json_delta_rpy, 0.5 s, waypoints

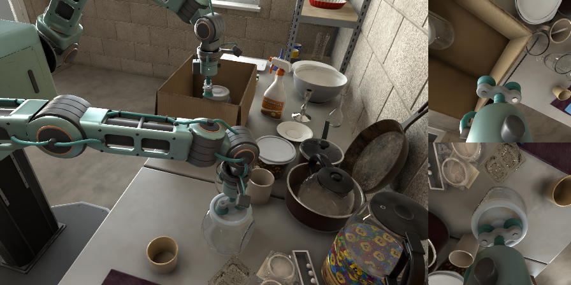R 728 -43 870, 0 0 -100, -81 -59 0, 0. L 573 270 1010, 2 -1 -100, 29 -96 1, 40. Camera 776 -494 1411, -17 78 -61, 96 26 6

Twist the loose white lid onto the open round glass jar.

{"right": {"position": {"x": -0.9, "y": 1.3, "z": -8.6}, "rotation": {"roll": 0.0, "pitch": -0.1, "yaw": -45.6}}, "left": {"position": {"x": 0.4, "y": -0.2, "z": -0.1}}}
